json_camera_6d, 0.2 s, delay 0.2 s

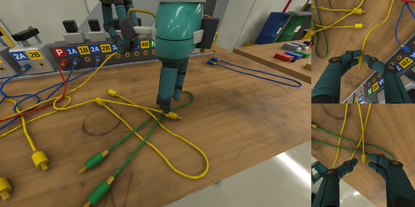R 28 -8 225, 0 73 68, 30 -65 70, 25, tips 0 -22 145, 12 20 147, -12 20 146. L -89 -153 298, 0 74 68, -78 -43 46, 6, tips 0 9 143, 12 -12 147, -12 -17 145. Base. Head 0 43. Camera 203, 0 -73 -68
{"right": {"position": [0.028, -0.008, 0.225], "rotation": [-0.955, -0.203, 0.217, 0.297, -0.648, 0.702], "gripper": 0.025, "thumb": [0.000, -0.022, 0.145], "index": [0.012, 0.020, 0.147], "middle": [-0.012, 0.020, 0.146]}, "left": {"position": [-0.089, -0.153, 0.298], "rotation": [-0.627, 0.525, -0.575, -0.779, -0.427, 0.460], "gripper": 0.006, "thumb": [0.000, 0.009, 0.143], "index": [0.012, -0.012, 0.147], "middle": [-0.012, -0.017, 0.145]}, "base": [0.000, 0.000, 0.000], "head": [0.001, 0.751]}

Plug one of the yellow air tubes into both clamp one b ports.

{"right": {"position": [0.029, -0.005, 0.228], "rotation": [-0.951, -0.243, 0.190, 0.305, -0.648, 0.698], "gripper": 0.025, "thumb": [0.000, -0.021, 0.146], "index": [0.012, 0.020, 0.146], "middle": [-0.012, 0.020, 0.147]}, "left": {"position": [-0.089, -0.153, 0.299], "rotation": [-0.628, 0.524, -0.575, -0.778, -0.427, 0.461], "gripper": 0.000, "thumb": [0.000, -0.015, 0.129], "index": [0.012, 0.012, 0.135], "middle": [-0.012, 0.002, 0.137]}, "base": [0.000, 0.000, 0.000], "head": [0.002, 0.750]}
